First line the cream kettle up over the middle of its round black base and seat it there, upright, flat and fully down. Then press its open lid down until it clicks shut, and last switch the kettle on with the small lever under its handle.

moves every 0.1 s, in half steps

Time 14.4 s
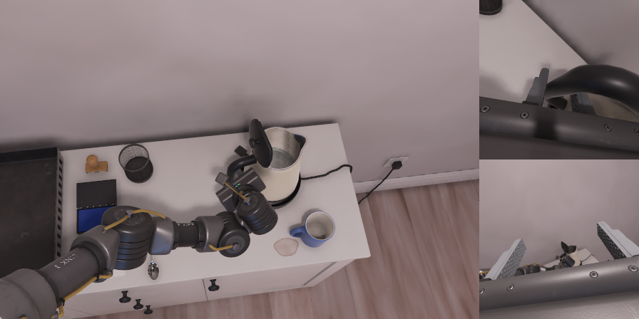C567 R505613211518507598598498482110e525641104 L502781357471564571580476555032e450724299

L502502496
L503504495
L503502495
L502502496501500498522
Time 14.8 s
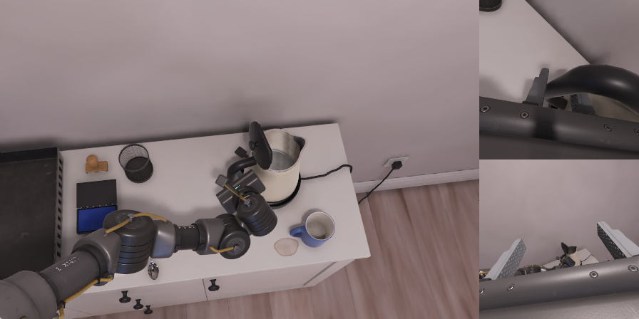C567 R504613211518507598598498482110e525641104 L502783357471564571580476555032e451725298

hold
hold
hold
hold
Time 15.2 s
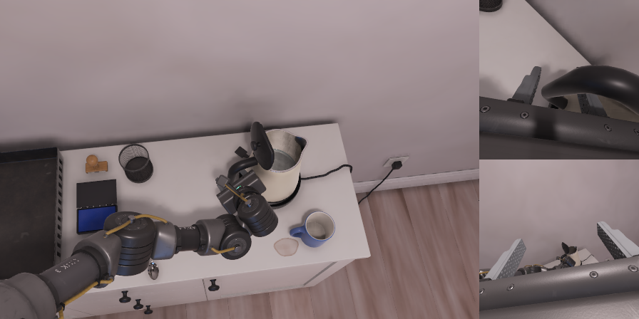C567 R504613211518507598598498482110e525641104 L502782357471564571580476555054e452725297

hold
hold
hold
L509482482
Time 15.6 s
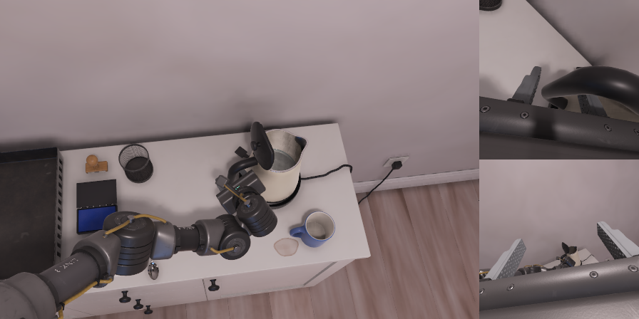C567 R504613211518507598598498482110e525641104 L502782357471564571580476555054e451725297

L518466462
L527452447499504497500
L529452443497510496500
L528464454494518493500
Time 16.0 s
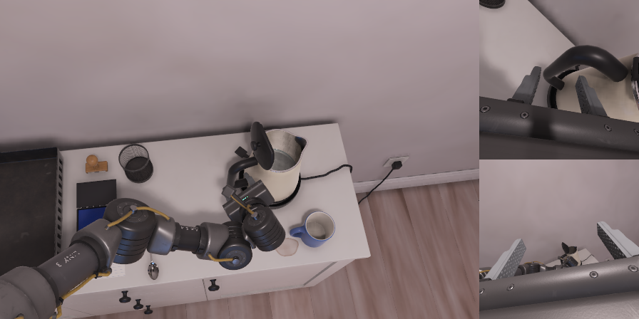C567 R504613211518507598598498482110e525641104 L508773346476566572582474551054e451721302

L529482472492524489500
L527494484489528486500
L528498493487532485490
L524500496486534487500
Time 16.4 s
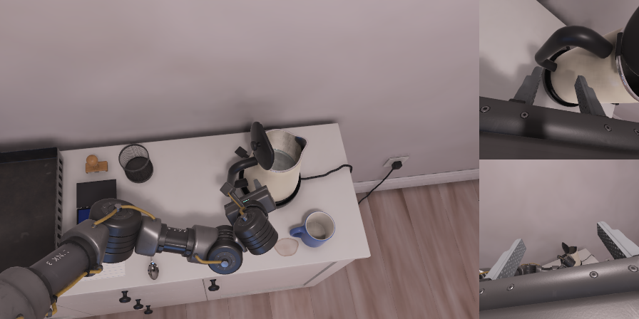C567 R504613211518507598598498482110e525641104 L514772343498573569589469535045e444724303

L521496499485536489480
L515486501485536491500
L506474505484536492486
L490452513486532493500
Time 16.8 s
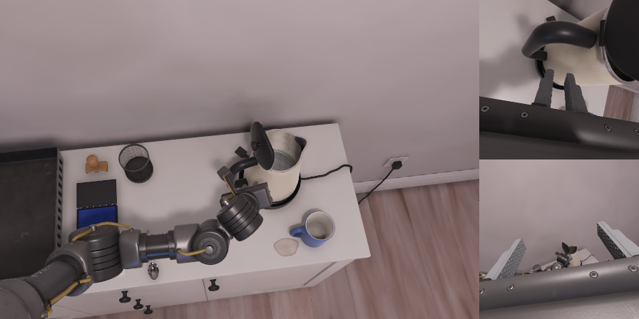C567 R504613211518507598598498482110e525641104 L517769343517579559593467517018e435734294

L475432519490528498482
L462412524494522499500
L457402526497516501500
L462402529502510501500
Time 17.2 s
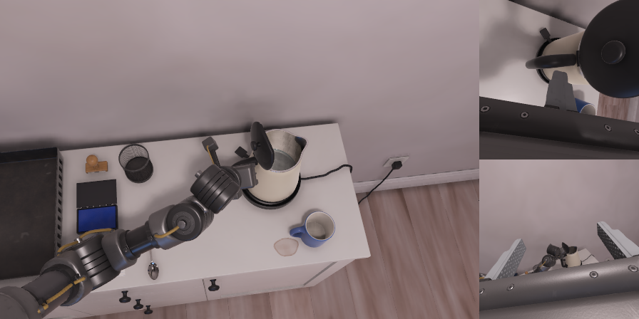C567 R504613211518507598598498482110e525641104 L509750348528582551594467502000e431738289

L476410528504506502500e507478537
L496434527
L513462524
L515484516
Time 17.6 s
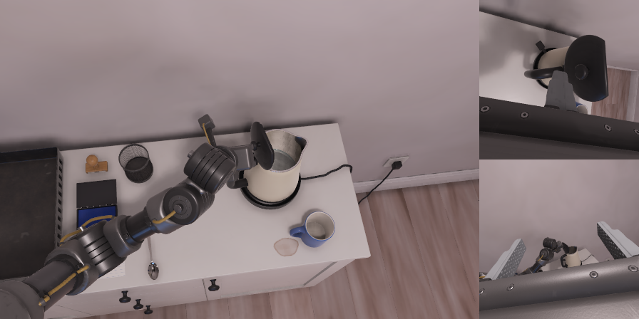C567 R504613211518507598598498482110e525641104 L508738354528581551595467500000e434734295

hold
L501500498502500501500
hold
hold
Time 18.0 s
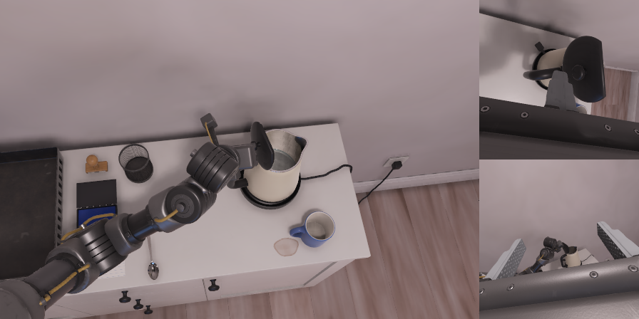C567 R504613211518507598598498482110e525641104 L509738354528581552595468500000e435733296

L518502509
L539504516
L550500526501502503500
L552494531502508505500
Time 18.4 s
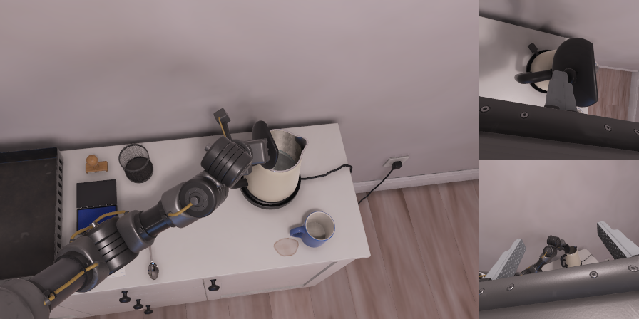C567 R504613211518507598598498482110e525641104 L515739357527581552595469499000e441731296

L557498538503512508500
L565508540503516508500
L570518535504516506500
L569526528504514506500
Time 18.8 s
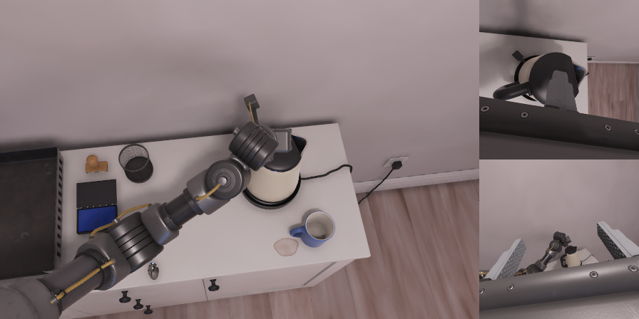C567 R504613211518507598598498482110e525641104 L530741365528582550596475488000e454724296

L559528515504510506500
L546528506503508504500
L527526499502506501500
L514522498502504501500
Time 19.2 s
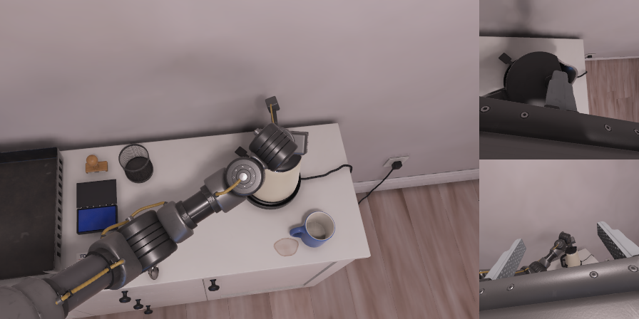C567 R504613211518507598598498482110e525641104 L538746367528582550596478483000e461720296

L505518498
L503516499
L501518498
L501522498
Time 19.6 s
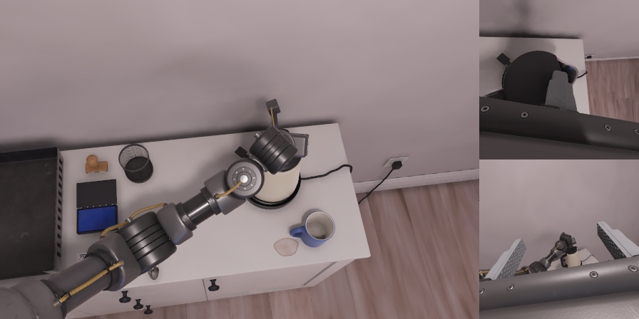C567 R504613210518507598598498482110e525641104 L539748367529581551596477482000e461720296

L501522498
hold
hold
hold
L499504497
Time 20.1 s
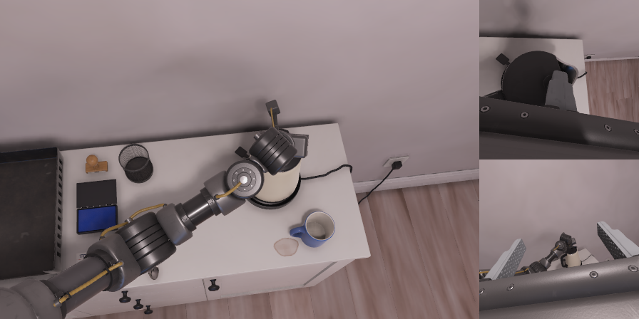C567 R504613210518507598598498482110e525641104 L539748367529581552596477482000e461720296

L498488499
L488472507496496498500
L473464516495492491500
L446474530492488485500e486514493
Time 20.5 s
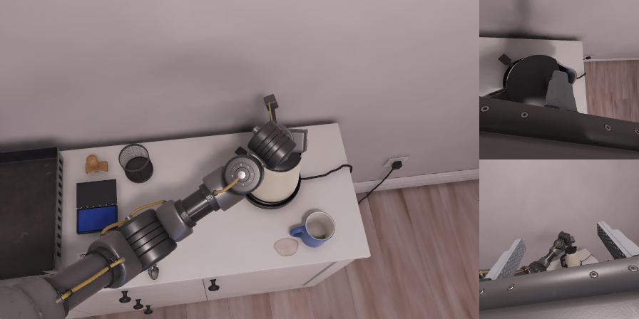C567 R505613211518507598598498482110e525641104 L537744368529581550596475485000e460721297

L427488538489484481500e482522487
L417502545487480481500
L420512544486482482500
L437518530485486489500
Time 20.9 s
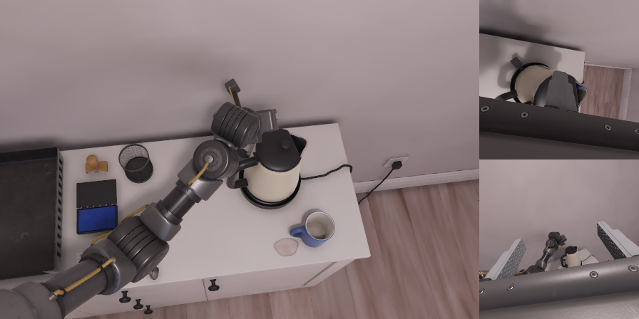C567 R504613211518507598598498482110e525641104 L521743377534581547592461499000e456725294

L456528514486490491500
L473548510488490488500
L482572509491486482500
L490588513491482476500
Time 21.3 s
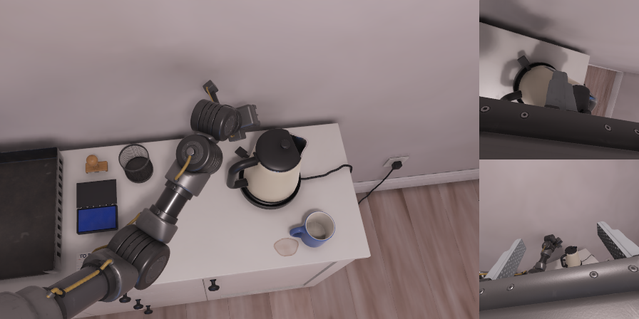C567 R504613210518507598598498482110e525641104 L514753380539582543588453511000e457727290

L491598515490480473500e523506466
L492604516491482472500e524498478
L494604513490482473500e514494493
L498600508491486476500e500494509
